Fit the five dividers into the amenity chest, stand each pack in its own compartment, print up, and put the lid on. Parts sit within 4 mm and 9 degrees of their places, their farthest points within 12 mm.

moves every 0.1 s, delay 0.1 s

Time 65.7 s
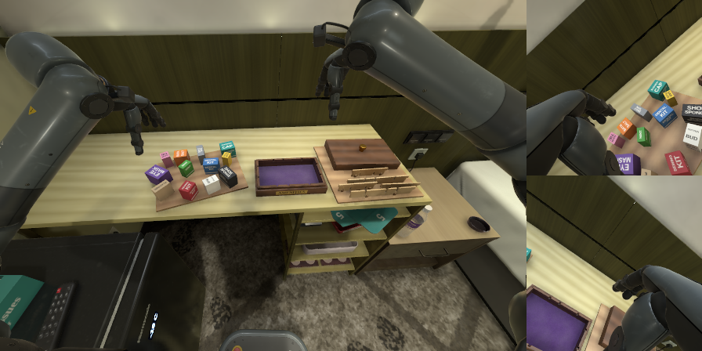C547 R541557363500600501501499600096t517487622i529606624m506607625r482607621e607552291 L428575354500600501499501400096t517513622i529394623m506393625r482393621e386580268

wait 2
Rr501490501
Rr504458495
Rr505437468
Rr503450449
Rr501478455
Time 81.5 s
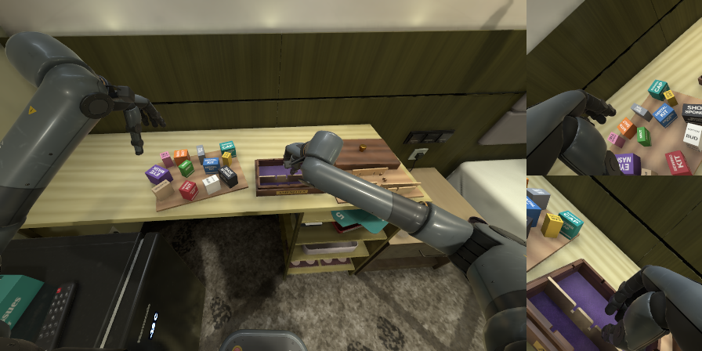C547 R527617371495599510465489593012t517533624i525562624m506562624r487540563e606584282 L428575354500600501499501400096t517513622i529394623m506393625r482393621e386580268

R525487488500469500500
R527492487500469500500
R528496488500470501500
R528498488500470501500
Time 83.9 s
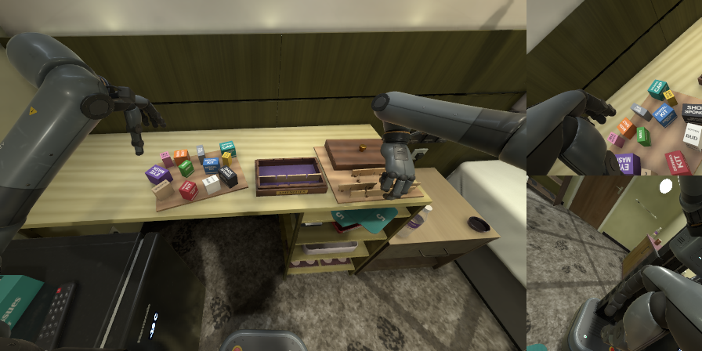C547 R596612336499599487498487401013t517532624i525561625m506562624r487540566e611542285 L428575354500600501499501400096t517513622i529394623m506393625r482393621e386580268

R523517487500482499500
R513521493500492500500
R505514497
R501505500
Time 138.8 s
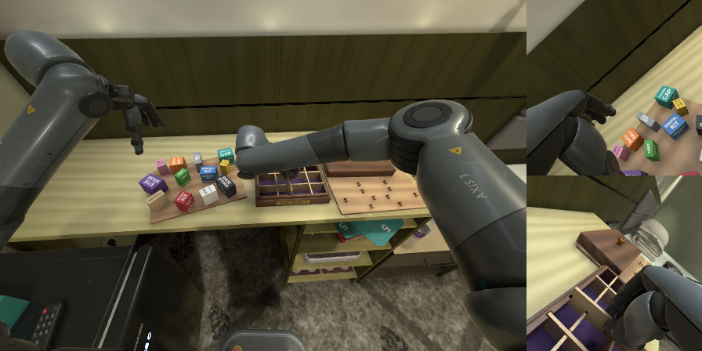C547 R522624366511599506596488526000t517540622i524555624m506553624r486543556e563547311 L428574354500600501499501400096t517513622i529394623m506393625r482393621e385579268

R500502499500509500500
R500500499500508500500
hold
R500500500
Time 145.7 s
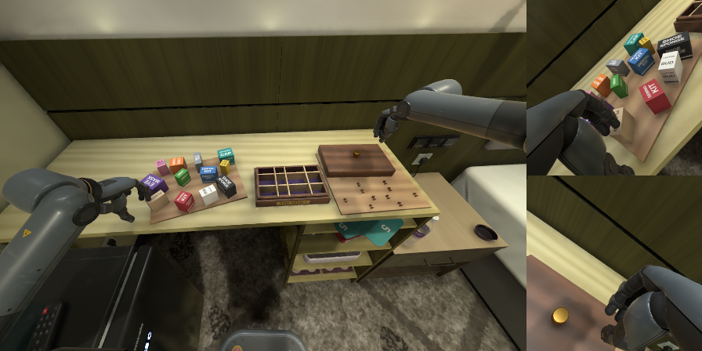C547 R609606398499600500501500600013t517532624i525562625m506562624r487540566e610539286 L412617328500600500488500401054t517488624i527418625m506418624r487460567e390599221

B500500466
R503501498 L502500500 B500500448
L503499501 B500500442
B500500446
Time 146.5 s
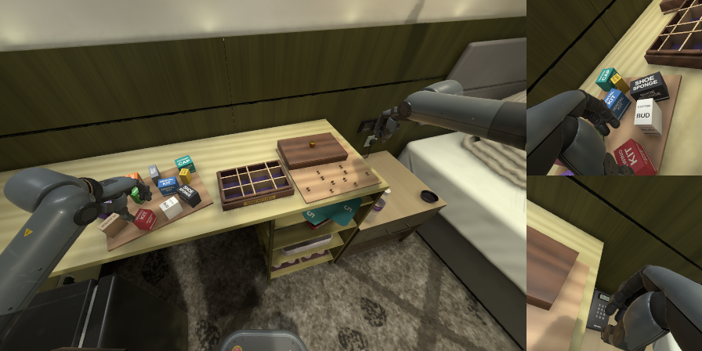C547 R609606398499600500501500600013t517532624i525562625m506562624r487540566e610539286 L412617328500600500488500401054t517488624i527418625m506418624r487460567e390599221

hold
R500500500
hold
hold
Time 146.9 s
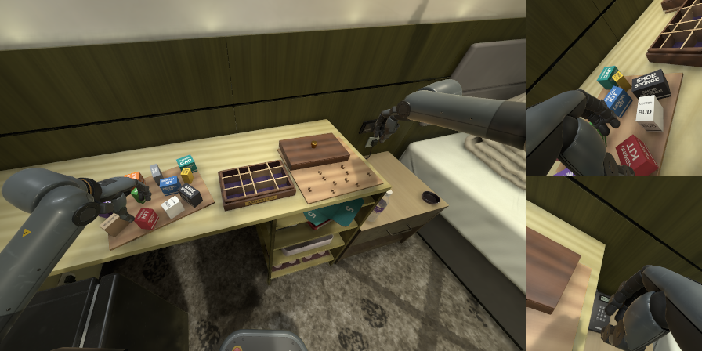C547 R609606398499600500501500600013t517532624i525562625m506562624r487540566e610539286 L412617328500600500488500401054t517488624i527418625m506418624r487460567e390599221

R500500500
hold
hold
L500501500
L500506500
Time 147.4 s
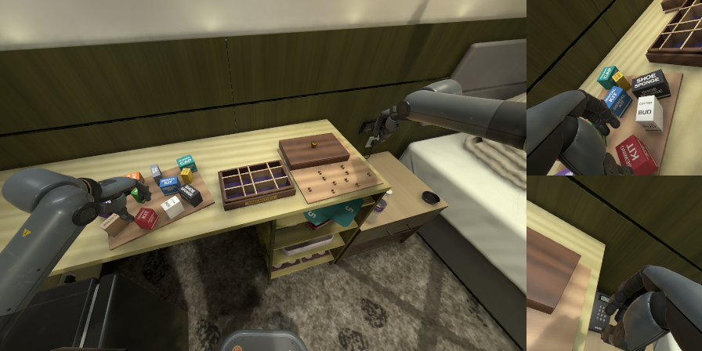C547 R609606398499600500501500600013t517532624i525562625m506562624r487540566e611539286 L412617328500600500488500401054t517488624i527418625m506418624r487460567e390599221

L500512500
L500516500
L500517500
L500515500
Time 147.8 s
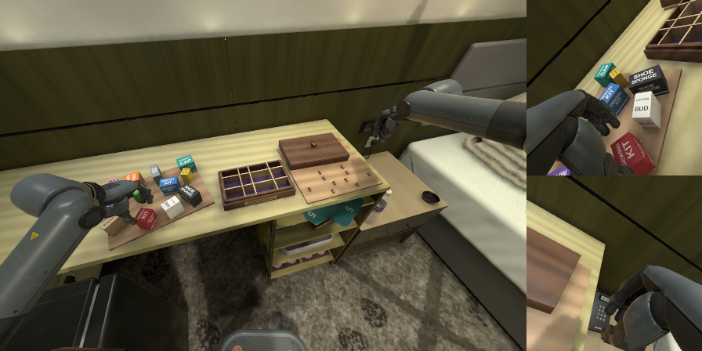C547 R609606398499600500501500600013t517532624i525562625m506562624r487540566e611539286 L412623328500600500488500401054t517488624i527418625m506418624r487460567e392601219

L500512499
L500507499
L500503500
hold
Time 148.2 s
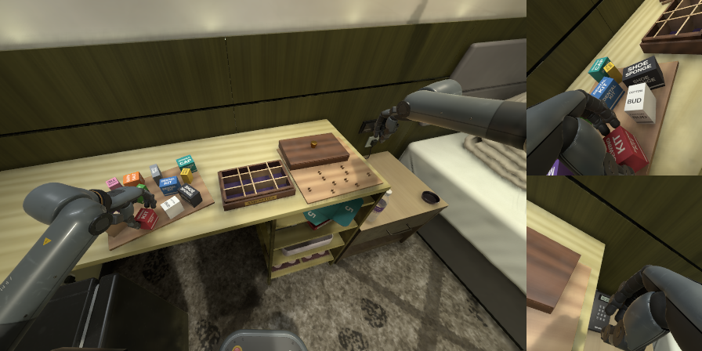C547 R609606398499600500501500600013t517532624i525562625m506562624r487540566e610539286 L412627328500600500488500401054t517488624i527418625m506418624r487460567e393601218

R499500500
L500499499
Lt500497500i500503500m500503500
Lt500494500i500505500m500505500
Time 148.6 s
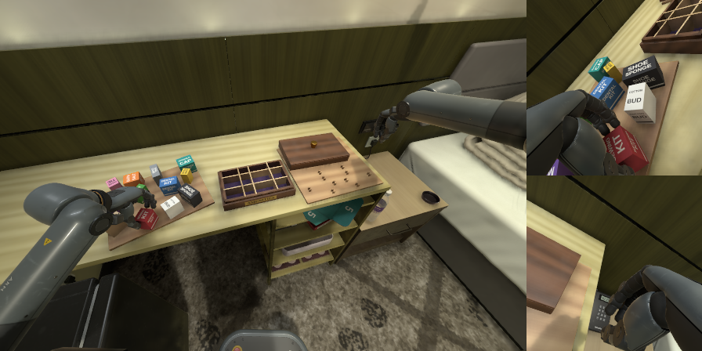C547 R609606398499600500501500600013t517532624i525562625m506562624r487540566e610539286 L412627327500600500488500401053t517488624i527419625m506419625r487460567e393601218

Lm500505500
R501500500 L500500501t500496500i500505500m500505500
Lt500496500i500505500m500505500
Lt500501500i499505500m500505500
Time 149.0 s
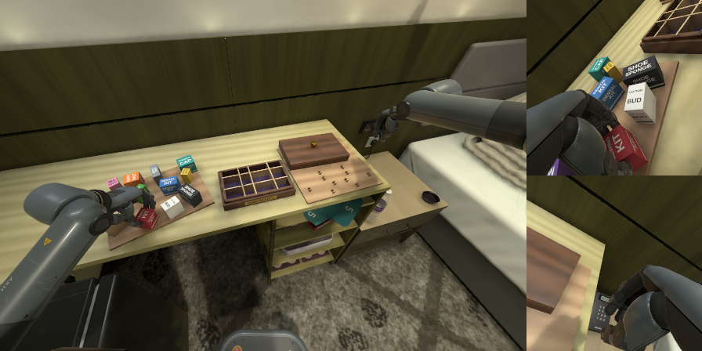C547 R609606398499600500501500600013t517532624i525562625m506562624r487540566e610539286 L412627328500600500488500401042t517483624i526425625m506425625r487460567e393601218

Lt500499500i500501500m500501500
Lt500494499i500501499m500501499r500500498
L500498499t500490499i500502499m500501499r500500497
L500488500m500502499r500500497
L500475501t501492499i500504500m500504499r500500497
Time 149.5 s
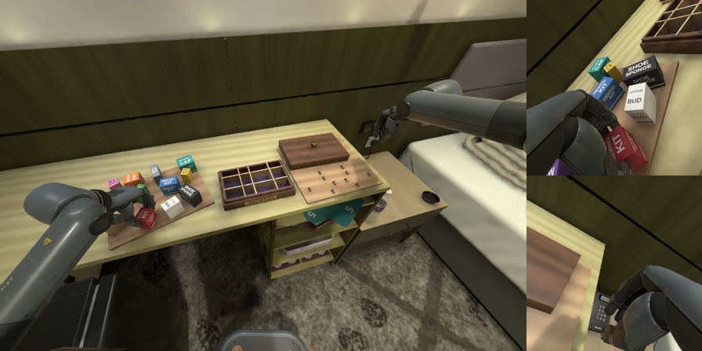C547 R609606398499600500501500600013t517532624i525562625m506562624r487540566e610539286 L412625328500600500488500401040t517482623i526425624m506425624r487460564e392601218

L501462502500501500500i500505500m500505499r500500497
L505455504r500500497
L519460510500504500500r500500497
L534471515500509500500
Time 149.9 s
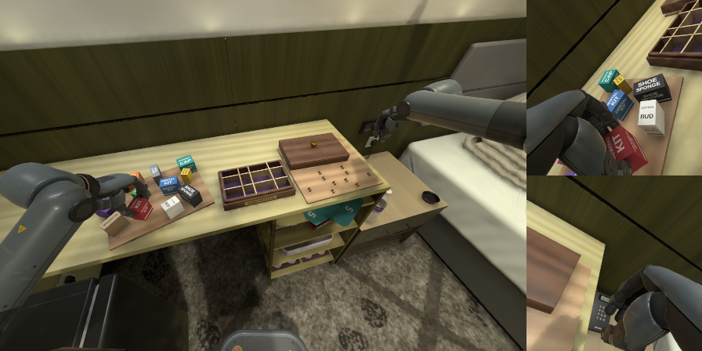C547 R609606398499600500501500600013t517532624i525562625m506562624r487540566e610539286 L414610329500600500487500401040t517482623i526426625m506426624r487460561e388597227

L545484517500513500500r500499497
L549493516500516500500
L551497515500517500500
L552499514500517499500r500499499
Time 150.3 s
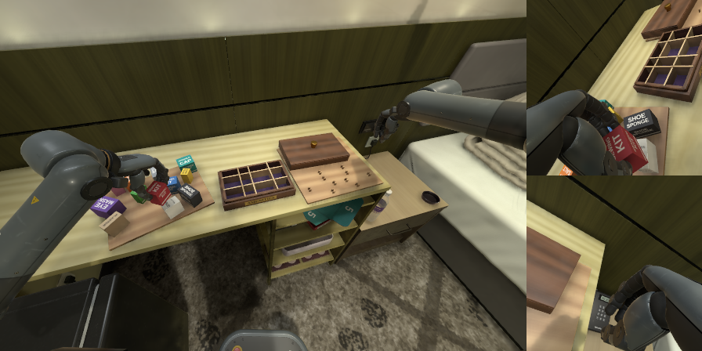C547 R609606398499600500501500600013t517532624i525562625m506562624r487540566e610539286 L433603336499600500467500406040t517482623i526426625m506426624r487459557e385594244

L551500514500518499500
L551501515500518499500
L551501516501517499500
L552501516501518499500
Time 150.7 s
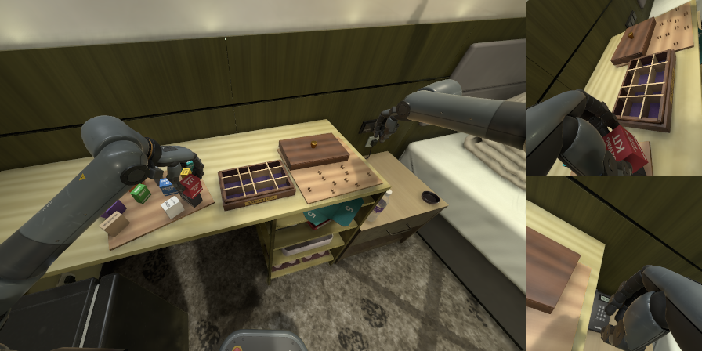C547 R609606398499600500501500600013t517532624i525562625m506562624r487540566e611539286 L455603342499600499444499417040t517482623i526426625m506426624r487458557e390593262

L552500516500518499500
L551500517500517499500
L551500517501517499500
L552500517501518499500
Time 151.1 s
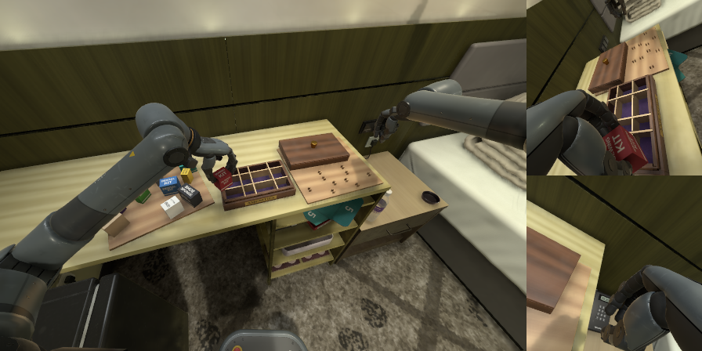C547 R609606398499600500501500600013t517532624i525562625m506562624r487540566e610539286 L477603349499600499425499434040t517482623i526426625m506426624r487458557e401592280

L552501516500518499500
L551501516500518499500
L551501516501517499500
L551503517501516499500
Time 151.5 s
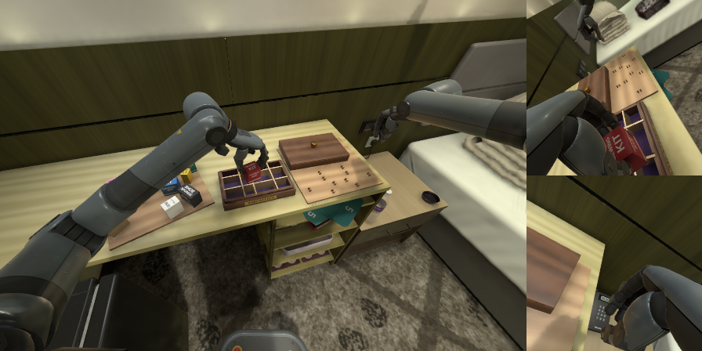C547 R609606398499600500501500600013t517532624i525562625m506562624r487540566e610539286 L501603357499600500409499459040t517482623i526426625m506426624r487458557e416589295

L549509516501513499500
L543514513501510499500
L527519508
L512521503
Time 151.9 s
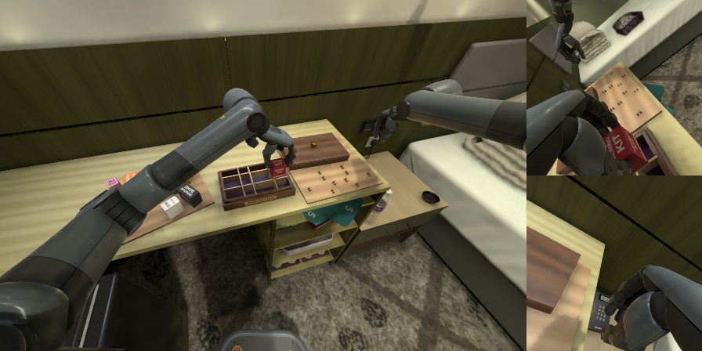C547 R609606398499600500501500600013t517532624i525562625m506562624r487540566e610539286 L517607363499600500404499473040t517482623i526426625m506426624r487458557e431586302

R498499500 L502515501
L499505500500500499500
hold
L501500500
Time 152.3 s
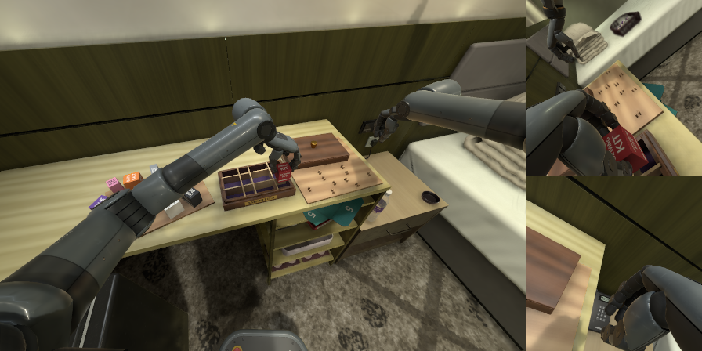C547 R609606398499600500501500600013t517532624i525562625m506562624r487540566e610539286 L519612363500600500404500473040t517482623i526426625m506426624r487458557e431588301

R501500499 L502500500
L502502498500501500500
L501504497500502499500
L501509498
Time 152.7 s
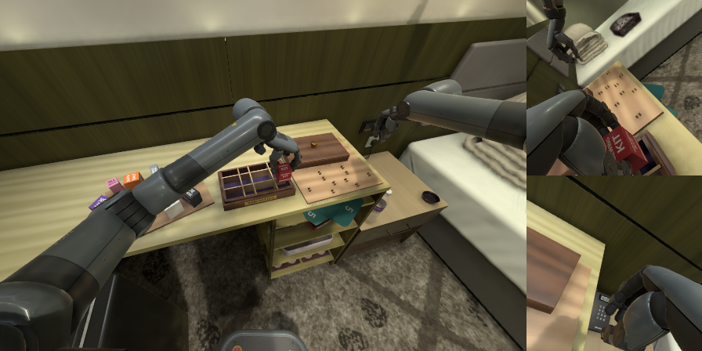C547 R609606398499600500501500600013t517532624i525562625m506562624r487540566e610539286 L519613363500600500403500474040t517482623i526426625m506426624r487458557e431588301

L500512500
L500511500
L500509499
L500510499
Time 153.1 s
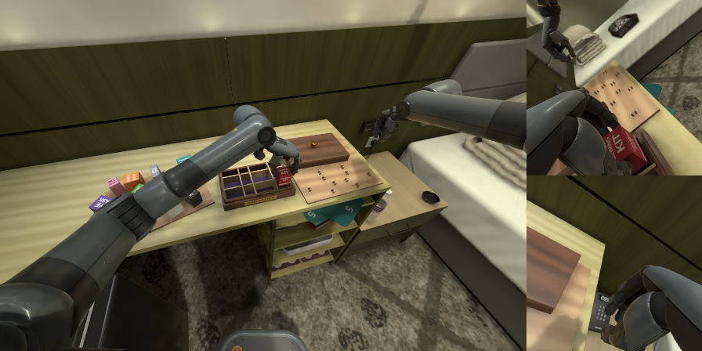C547 R609606398499600500501500600013t517532624i525562625m506562624r487540566e610539286 L519617363501600500403501474040t517482623i526426625m506426624r487458557e431590300

L500512500
L500515500
L500516500
L500514500
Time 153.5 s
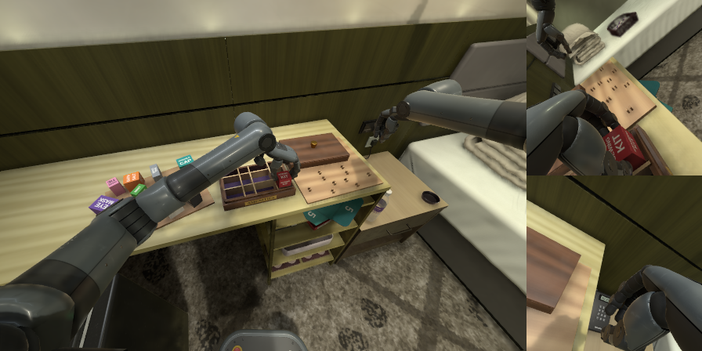C547 R609606398499600500501500600013t517532624i525562625m506562624r487540566e610539286 L519623363501600500403501474040t517482623i526426625m506426624r487458557e432592298

L500510500
L500505499
hold
L499502500
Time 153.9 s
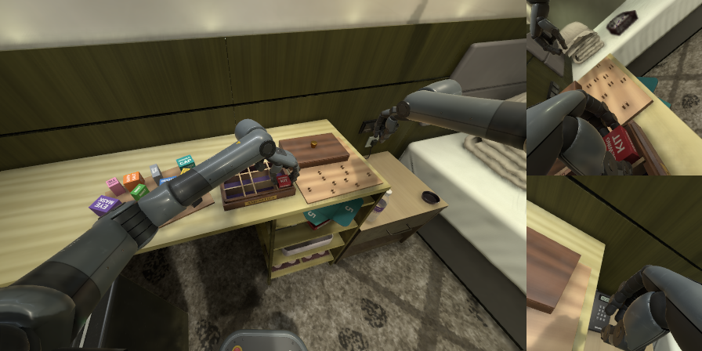C547 R609606398499600500501500600013t517532624i525562625m506562624r487540566e610539286 L520626363501600500403501474040t517482623i526426625m506426624r487458557e432593298

hold
Lt501494500i500503500m500502500
L500501500t500498500i500501500m500501500
L500500500t500501500i500499500m500499500
Lt500501500m500499500
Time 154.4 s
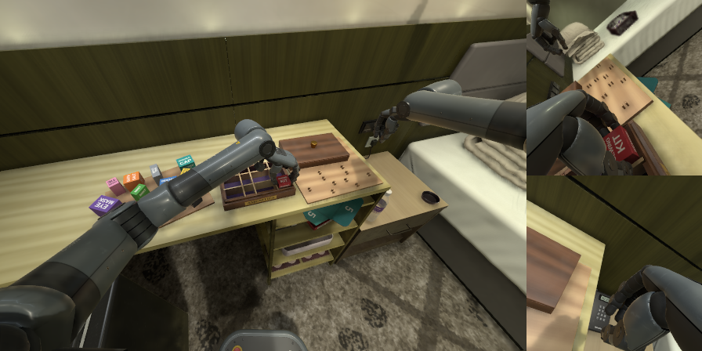C547 R609606398499600500501500600013t517532624i525562625m506562624r487540566e611539286 L520626363501600500403501474042t517484624i526426625m506425625r487458557e432593298

Lt500501500i500498500m500498500
Lt500502500i500497500m500497500
L500497500t500503500i500496500m500496500
L499485500t500502500
L497473499i500497500m500498500r500501503
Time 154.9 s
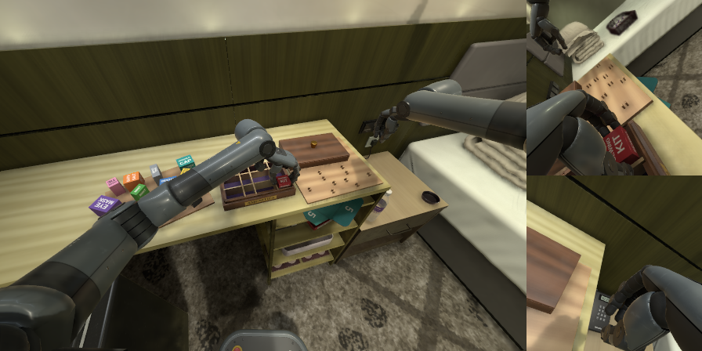C547 R609606398499600500501500600013t517532624i525562625m506562624r487540566e610539286 L519624363501600500403501474049t517487624i526422625m506421624r487458557e432592298

L484469495499502500500i500499500r500501505
L469472491499504500500t500499500r500501505
R499499500 L457482487500506500500r500501506
L450492485500507500500r500501505
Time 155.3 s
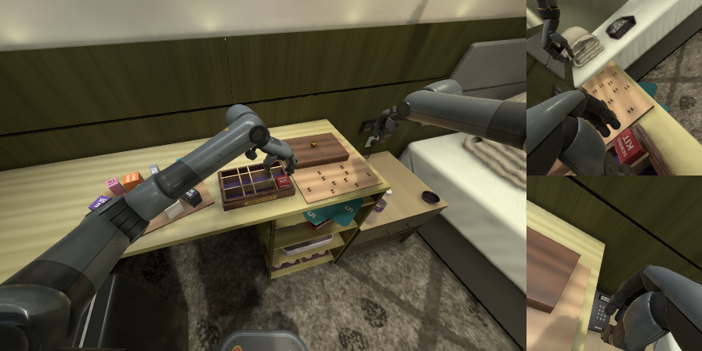C547 R609606398499600500501500600013t517532624i525562625m506562624r487540566e610539286 L511613360501600500402501478049t517486624i527420625m506421624r487459562e422590297

L448497484499508500500
L449499484499509501500
L449501484499509501500r500500501
R501500499 L450501484499509500500
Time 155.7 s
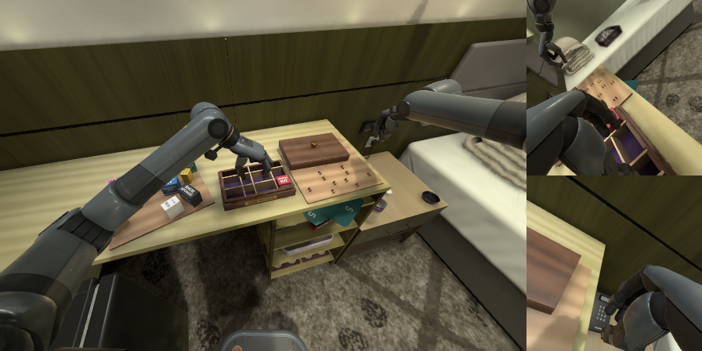C547 R609606398499600500501500600013t517532624i525562625m506562624r487540566e610539286 L486612352500600500400500492049t517486624i527420625m506421624r487460566e408590288

L449500484499509500500
L448500484500509500500
L449501484500509500500
L449501484499509500500
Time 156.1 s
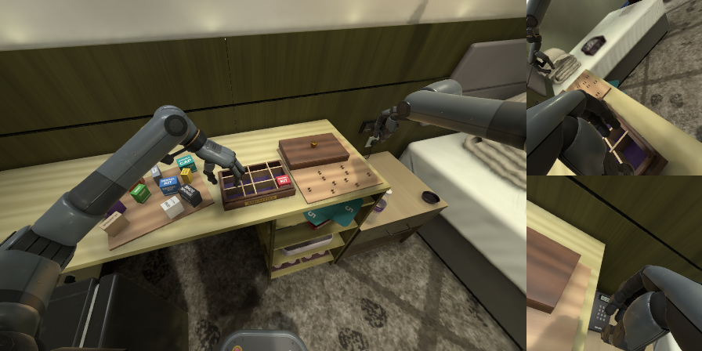C547 R609606398499600500501500600013t517532624i525562625m506562624r487540566e611539286 L465612346501600501400501505049t517486624i527420625m506421624r487460567e396588277

L449500485499509501500
L448500485499509501500
L448501484499509500500
L448501484499509500500
